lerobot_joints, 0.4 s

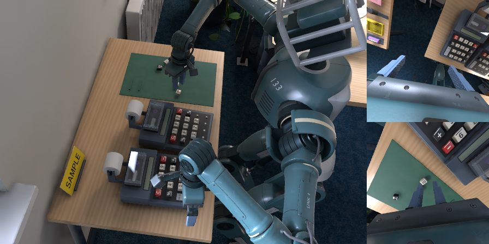R joints 101 44 -111 113 -87 75 -76, 414 -173 880, 0 0 -100, 60 80 0, 25. L joints 118 85 -90 116 -75 113 -138, 328 401 1066, 0 0 -100, 15 -99 0, 110. Torso joints 354. Base. Camera 353 848 1963, 2 -61 -79, -99 -11 7
{"right_j1.pos": 101.3, "right_j2.pos": 43.8, "right_j3.pos": -111.5, "right_j4.pos": 112.6, "right_j5.pos": -87.5, "right_j6.pos": 74.6, "right_j7.pos": -76.3, "right_grip.pos": 23, "left_j1.pos": 117.5, "left_j2.pos": 85.4, "left_j3.pos": -90.0, "left_j4.pos": 115.7, "left_j5.pos": -74.9, "left_j6.pos": 113.5, "left_j7.pos": -137.8, "left_grip.pos": 100, "t1.pos": 354.0, "forward.pos": 0.0, "left.pos": 0.0, "turn_left.pos": 0.0}

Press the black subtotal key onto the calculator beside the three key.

{"right_j1.pos": 102.2, "right_j2.pos": 47.4, "right_j3.pos": -113.6, "right_j4.pos": 107.6, "right_j5.pos": -86.6, "right_j6.pos": 74.0, "right_j7.pos": -44.1, "right_grip.pos": 23, "left_j1.pos": 117.6, "left_j2.pos": 85.3, "left_j3.pos": -89.9, "left_j4.pos": 115.6, "left_j5.pos": -74.9, "left_j6.pos": 113.7, "left_j7.pos": -137.8, "left_grip.pos": 100, "t1.pos": 353.0, "forward.pos": -0.1, "left.pos": -0.1, "turn_left.pos": 0.0}
